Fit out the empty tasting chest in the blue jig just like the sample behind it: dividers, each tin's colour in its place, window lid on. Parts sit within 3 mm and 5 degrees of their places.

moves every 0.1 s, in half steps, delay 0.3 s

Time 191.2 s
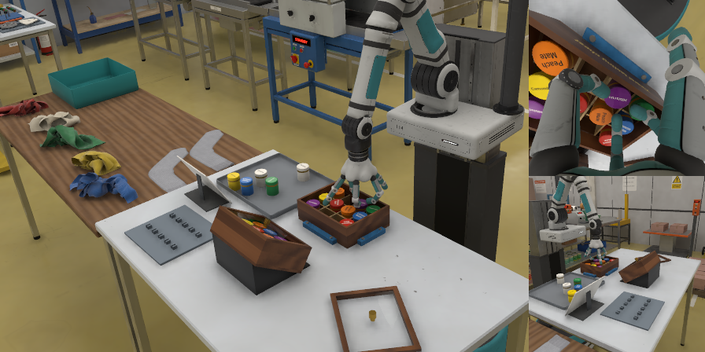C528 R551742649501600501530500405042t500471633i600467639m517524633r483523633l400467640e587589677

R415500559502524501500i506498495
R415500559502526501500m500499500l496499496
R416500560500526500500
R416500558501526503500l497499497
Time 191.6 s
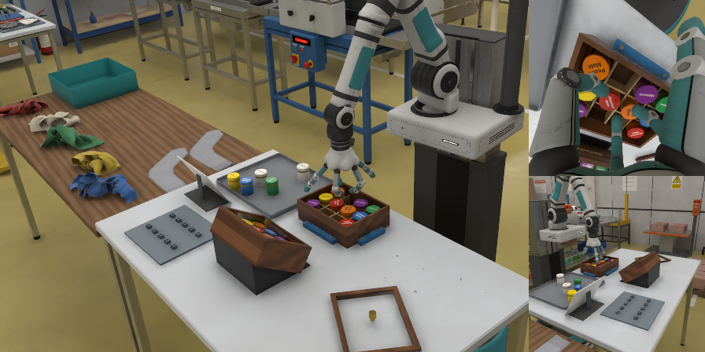C528 R537737658501600501519500402046t500469633i609465632m518526633r482525633l391465633e585588683

R416502558501528503500l498499498
R417502559502530501500
R416500560502532501500l496499496
R416500558501532503500
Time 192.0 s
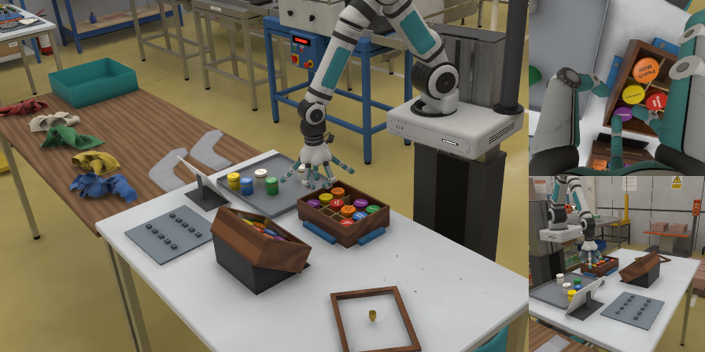C528 R518737670501600500499500400046t500469633i613463629m518525633r482525633l391465632e575592687

R417500559501530503500
R417500559500530500500
R417500559500530500500
R417500559501528503500
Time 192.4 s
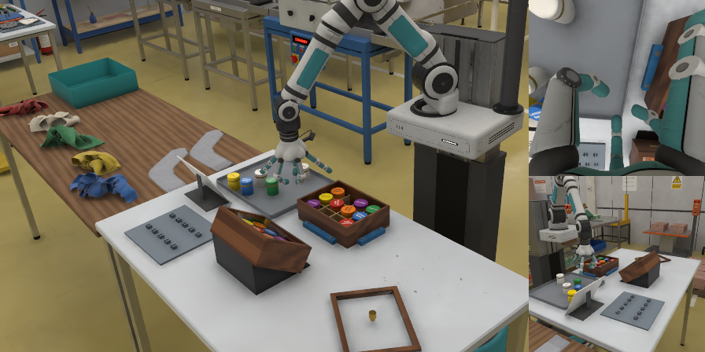C528 R500738682501600500476501403046t500469633i613463629m518525633r482525633l390464632e565598692

R416500558501528503500
R416498558501526503500
R418500557501524503500
R419500555502524501500
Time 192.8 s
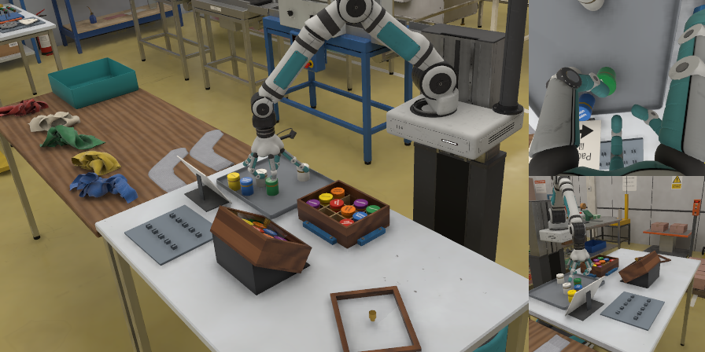C528 R481738695501600500456500410046t500469633i613463629m518525633r482525633l389464631e555606698

R426500552500520500500
R435500546499516502500
R451498535501512503500
R467498522
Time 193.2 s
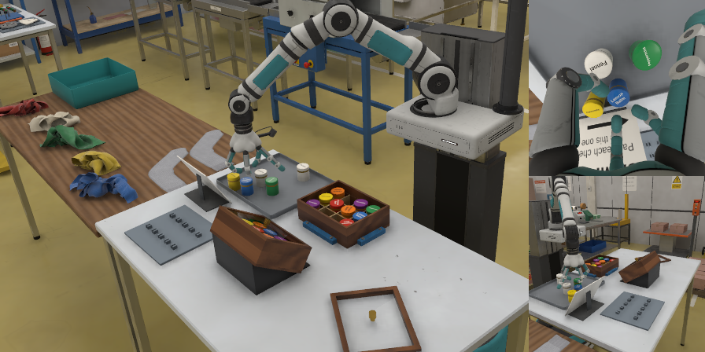C528 R463738707501600500439501420046t500469633i613463629m518525633r482525633l389464631e546617703

R484496511501502503500
R498498503
hold
R503498499500500500500
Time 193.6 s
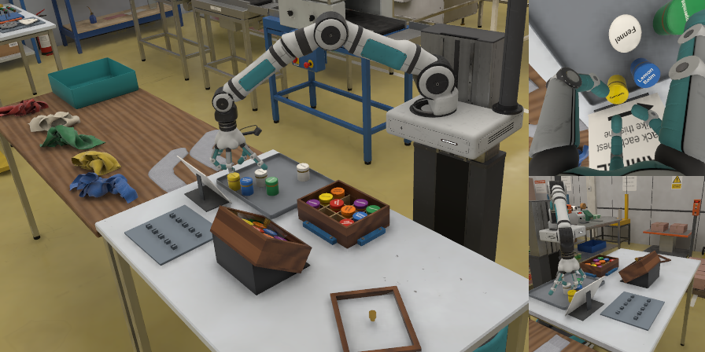C528 R451739715501600500433500426046t500469633i613463629m518525633r482525633l389464631e540627707

hold
hold
hold
hold
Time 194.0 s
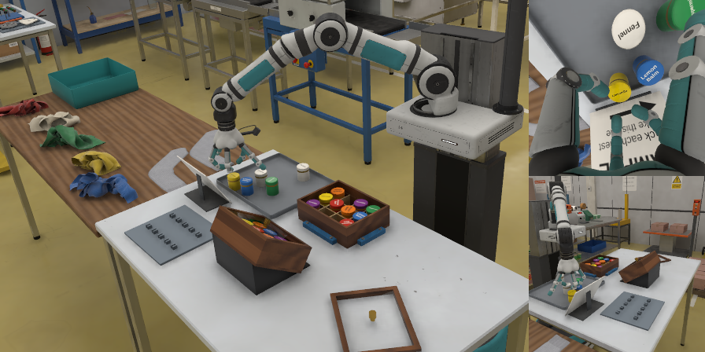C528 R450739715500600500432500426046t500469633i613463629m518525633r482525633l389464631e540627707

R506496499
R506494499
hold
hold
hold
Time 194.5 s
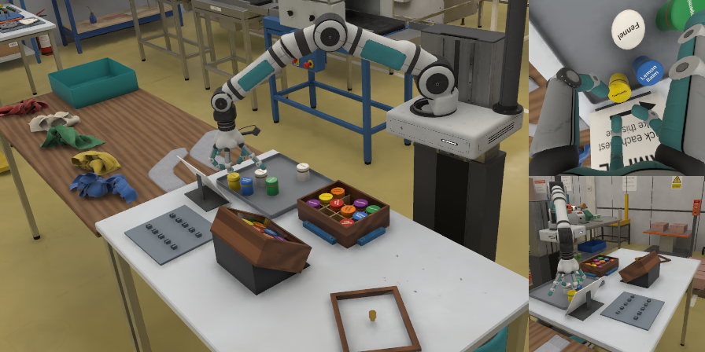C528 R451739715500600500432500426046t500469633i613463629m518525633r482525633l389464631e540627707

R502518497
R503536495
R502538497
R501528498m499499500r501499500l498499498
R503514499t500503500m497496500r503496500
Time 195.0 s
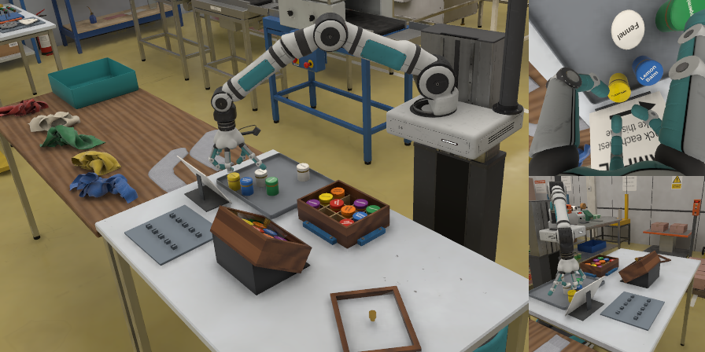C528 R451740715500600500432500426046t500469633i613463629m518525633r482525633l389464631e540628707

hold
Rm497496500r503496500
Rt500504500
Rt500503499m499499499r501499499
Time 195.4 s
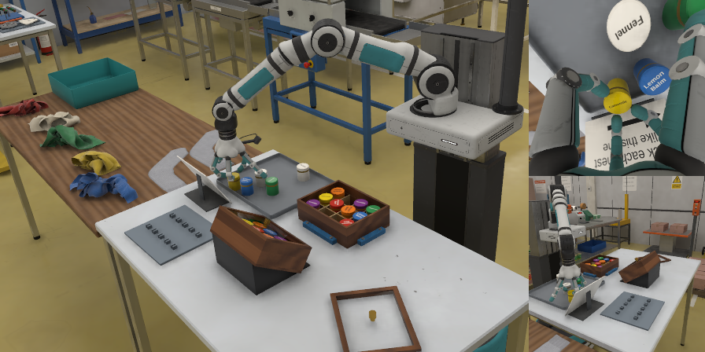C528 R451747714500600500432500426043t500470633i613463629m518524633r482524633l389464631e538631707

Rt500503498i497501503m499499498r501499498l501500501
Ri495502504l503501503
R503496499t500503498i495502505m498497498r502497498l504501503
R503484499i496501503m498497499r502497499l504501503
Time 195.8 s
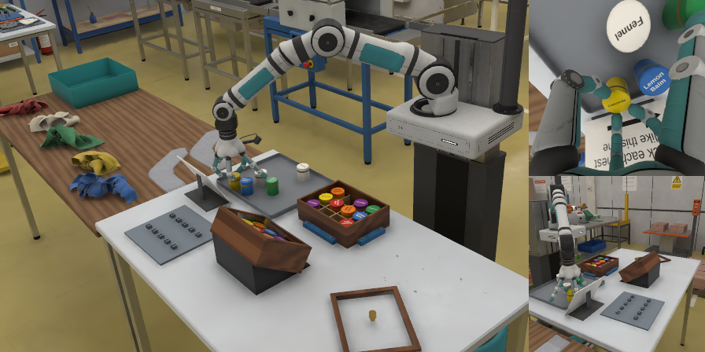C528 R451746714500600500432500426036t500473633i613463629m515521633r485521633l389464631e538631707

R503466499i495502504l503501502
R503442499500494500500l505502504
R505424496500486500500i496501503l505502504
R522420481500478500500i496501502l505502504
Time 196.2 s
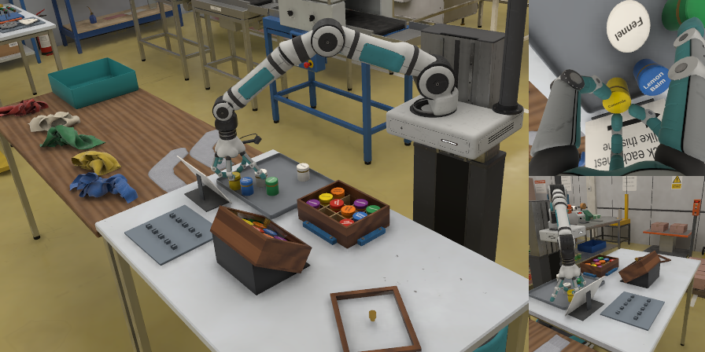C528 R451746714500600500432500426037t500473633i607465634m516521633r485521632l393465634e538631707

R542430460500470500500
R559454441500464500500i497501502l501500501
R570480428500460500500
R577496424501458498500l499500499
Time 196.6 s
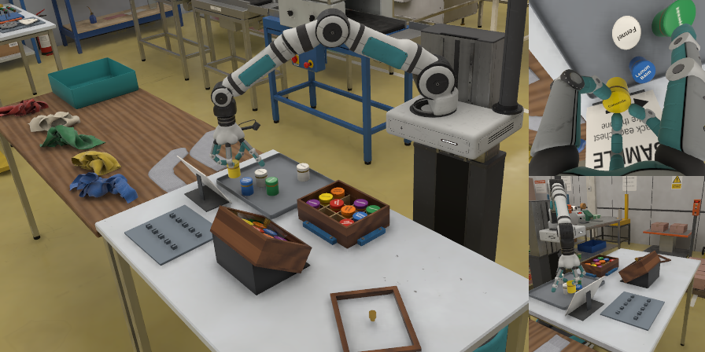C528 R452732713500600500440500420036t500473633i602467638m516521633r485521633l398467638e543622706

R577500424501456498500l497499498
R577500424500454500500
R577500424498452499500t500503499m497498498l500500499
R577500424498450499500l499499499
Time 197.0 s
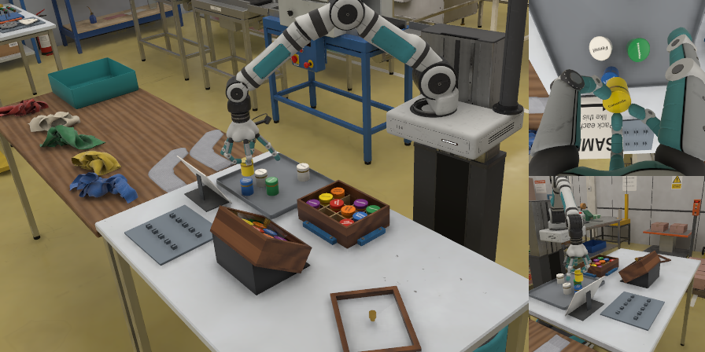C528 R466726698500600500465500406036t500473633i600468640m516521633r485521633l399467639e553609699

R576500423500450500500
R576498423500452500500l502501501
R576498425498452499500l502501501
R576500425498452499500
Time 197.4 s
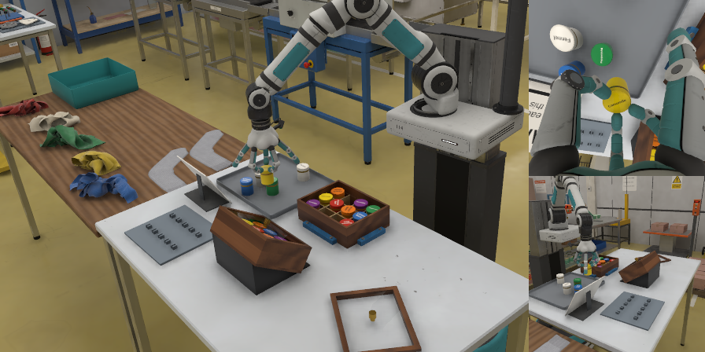C528 R483727682500600500500500400036t500473633i599468640m515521633r485521633l398467638e562601693

R576502425499452497500l502501501
R576500425501454498500
R575500424500456500500
R576500425498458499500
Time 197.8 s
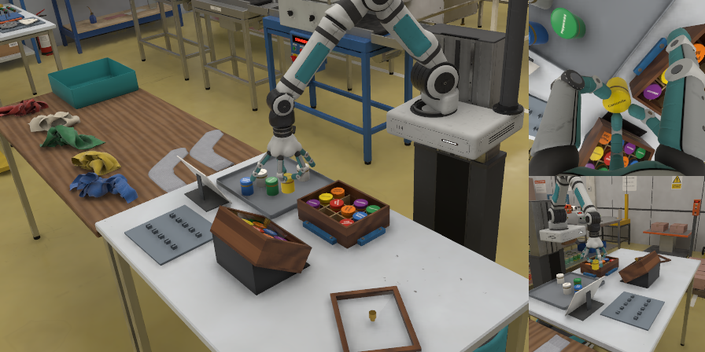C528 R499727665499600500536500407036t500473633i599468640m515521633r485521633l398467638e571595687

R575500427498462499500
R569500433498468499500
R560500439498474499500
R546500454498482499500
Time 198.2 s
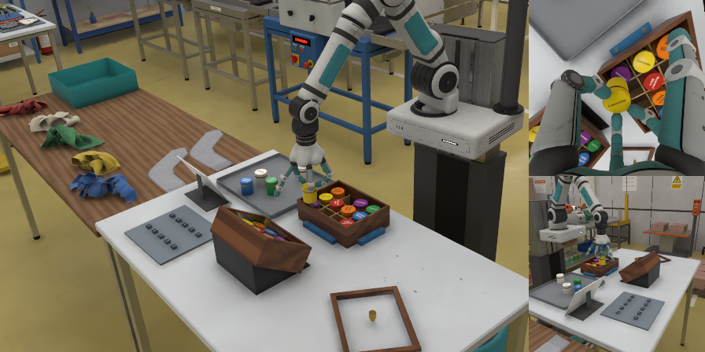C528 R515728649500600501565501424036t500473633i599468640m515521633r485521633l400468639e579592681

R534500469498488499500
R518498487
R504498498
R499498502
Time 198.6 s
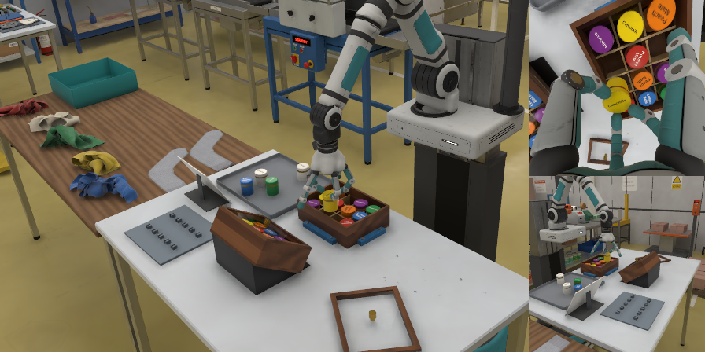C528 R528728636499600501579501438036t500473633i599468640m515521633r485521633l400468639e584590676

hold
hold
hold
R500498504
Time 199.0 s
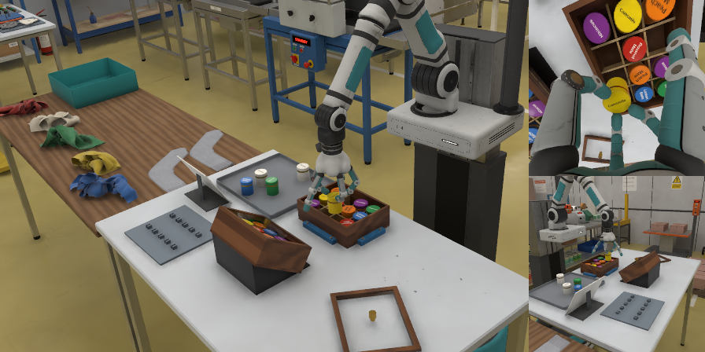C528 R530728634500600500580500440036t500473633i599468640m515521633r485521633l400468639e585590675

hold
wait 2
R500512500502498501500
R500526500
R502540501502500501500
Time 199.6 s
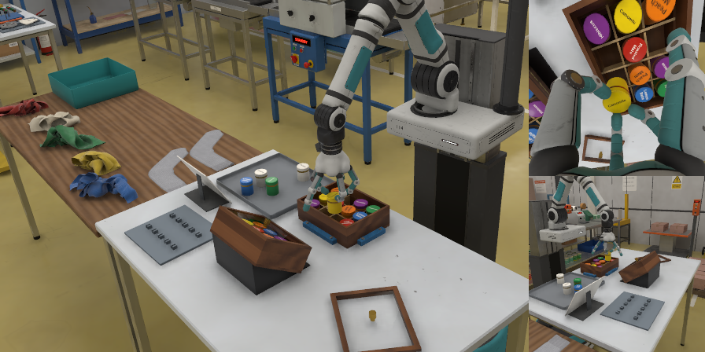C528 R530728634500600500580500440036t500473633i599468640m515521633r485521633l400468639e585590676

R503546502
R501546503
R501542503
R501536503
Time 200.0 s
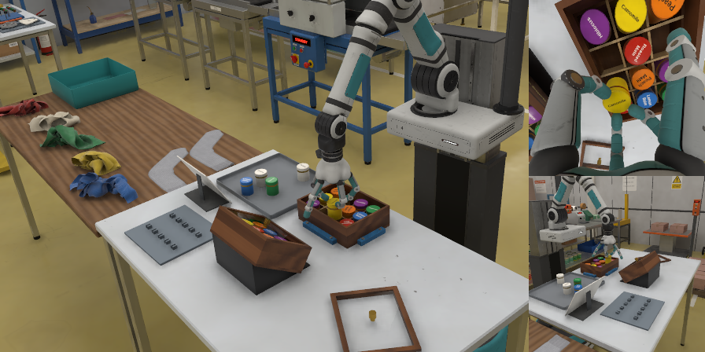C528 R530735633499600501580501440036t500473633i599468640m515521633r485521633l400468639e582592673

R501526503t500504498m499497499
R501516503
R501508503t500503498m499498499r502498499
R502504501t500501499m499499499r500499499
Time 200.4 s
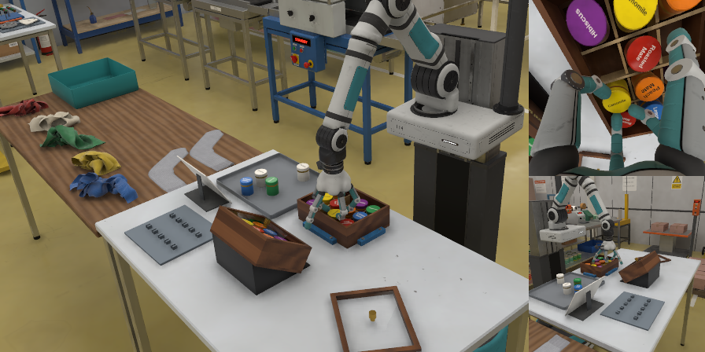C528 R530744633499600501580501440036t500473633i599468640m515521633r485521633l400468639e577597669

Rt500499500m500500499r499500500
Rm500501500r499501500
R501500503t500499500m501502500
Rt500498500r498502500
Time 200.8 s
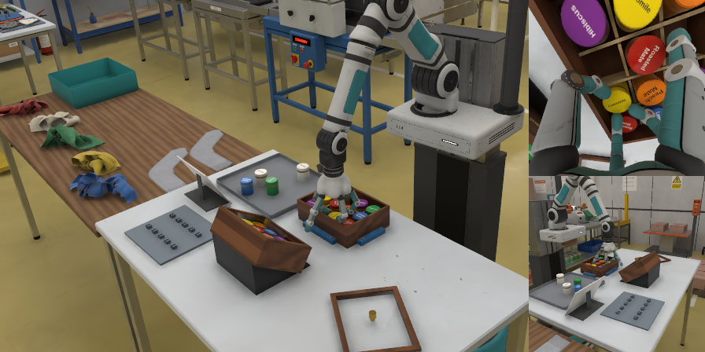C528 R530745633499600501580501440036t500473633i599468640m515521633r485521633l400468639e576598668

Rt500498500m501502500r498503501
R501496503r498503501
R501480503r498503501
R496464507500502500500t500499500i501500499m501501500r498503501l499500499
R479458525500514500500t500498500i507498495m502502500l493498495
R458462547500528500500i510497493r499501500l491497494
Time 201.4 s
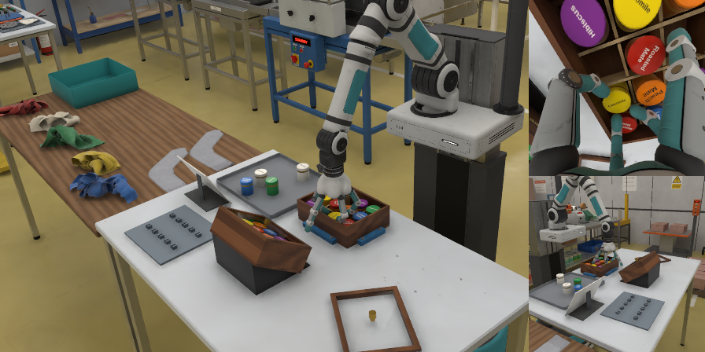C528 R530745634499600501580501440042t500471633i599468640m517523633r483523633l400468639e576598668

R440476564500540500500i510497492m501501500l490496493
R434492574500550500500i507498494l494497495
R432500573500554500500i503499497l497499497
R436500571500556500500l498500498
